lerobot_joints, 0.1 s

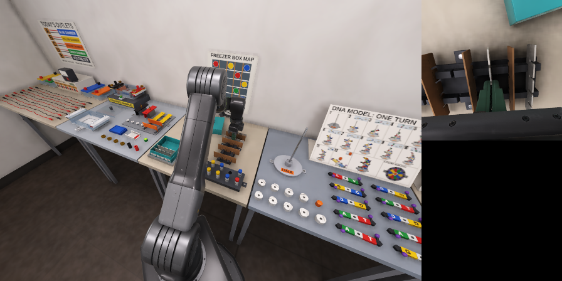R joints 42 55 62 0 63 -82, 480 -463 833, 0 0 -100, 65 -76 0, 1. Torso joints 395. Base. Camera -93 -38 1443, 67 -32 -67, -43 -90 0
{"j1.pos": 41.7, "j2.pos": 54.5, "j3.pos": 62.4, "j4.pos": -0.1, "j5.pos": 63.2, "j6.pos": -82.1, "grip.pos": 1, "t1.pos": 394.7, "forward.pos": 0.0, "left.pos": 0.0, "turn_left.pos": 0.0}

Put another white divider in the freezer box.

{"j1.pos": 41.8, "j2.pos": 54.3, "j3.pos": 62.2, "j4.pos": -0.1, "j5.pos": 63.6, "j6.pos": -82.1, "grip.pos": 0, "t1.pos": 394.7, "forward.pos": 0.1, "left.pos": 0.0, "turn_left.pos": 0.0}
